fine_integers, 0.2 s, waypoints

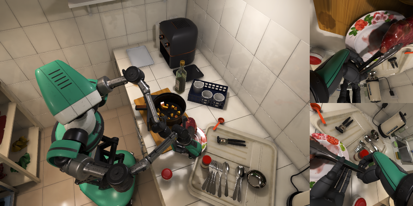R 642 -100 130, -17 -3 -99, 97 -16 -16, 12, tips 15 33 124, 23 61 125, 6 60 125, -10 43 56, -22 42 51. L 642 -33 99, 98 -11 -14, 16 18 97, 26, tips 16 -20 124, 21 -62 126, 4 -60 124, -12 -58 121, -27 -58 110. Base. Camera 509 -565 1123, -6 63 -77, 100 6 -4
64168,-10028,13026,-23147,-19781,2206,1225,1494,3347,12362,2321,6146,12469,580,5998,12453,-1003,4278,5601,-2173,4175,5066,64238,-3348,9938,12198,13299,9213,2619,1620,-1971,12421,2128,-6188,12559,411,-5992,12449,-1215,-5792,12124,-2749,-5764,10961,0,0,0

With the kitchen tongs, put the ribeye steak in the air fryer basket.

64336,-13023,16026,-21509,-18982,-720,25,1662,5595,11512,2171,5056,12080,547,5038,12085,-1015,4303,5586,-2134,4177,5060,64405,-6344,14938,13975,12137,11471,963,1307,-4252,11816,2034,-4489,11935,442,-5295,12125,-1197,-5639,12066,-2759,-5851,10964,-6,-43,-5
